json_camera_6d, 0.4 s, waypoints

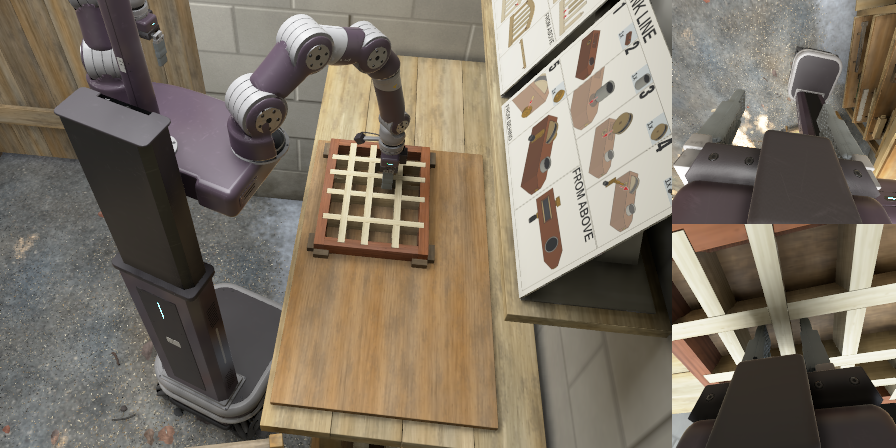R 146 -129 1719, -2 63 78, -11 77 -63, 40. L -513 -459 1635, -2 62 78, 90 36 -25, 94. Base. Camera 1302, 2 -62 -78
{"right": {"position": [0.146, -0.129, 1.719], "rotation": [0.994, 0.096, -0.057, -0.110, 0.773, -0.625], "gripper": 0.040}, "left": {"position": [-0.513, -0.459, 1.635], "rotation": [0.436, -0.700, 0.565, 0.900, 0.355, -0.254], "gripper": 0.094}, "base": [0.000, 0.000, 0.000]}

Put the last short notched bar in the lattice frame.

{"right": {"position": [0.146, -0.143, 1.700], "rotation": [0.994, 0.096, -0.058, -0.111, 0.773, -0.625], "gripper": 0.040}, "left": {"position": [-0.514, -0.459, 1.635], "rotation": [0.436, -0.701, 0.564, 0.900, 0.355, -0.255], "gripper": 0.094}, "base": [0.000, 0.000, 0.000]}
